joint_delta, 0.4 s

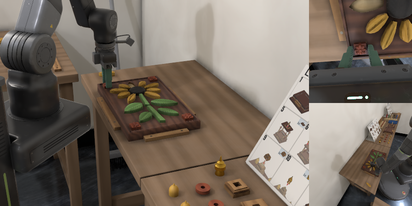R joints -4 36 121 0 23 44, 374 -41 44, 0 0 -100, -64 -77 0, 34. Torso joints 424. Camera -822 -928 679, 78 45 -44, 50 -86 0

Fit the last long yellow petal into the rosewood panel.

R489459482500559524500
